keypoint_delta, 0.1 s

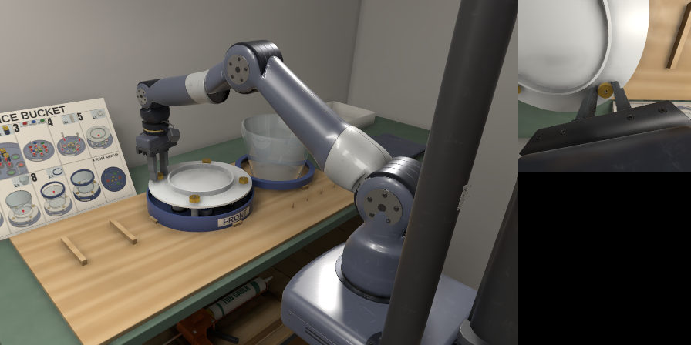R -255 485 1003, 0 100 -1, -47 -1 -88, 31. Base. Camera 583, 2 42 91, 100 -4 0

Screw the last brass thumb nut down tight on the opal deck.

R499500500499501509503501489 B500500500
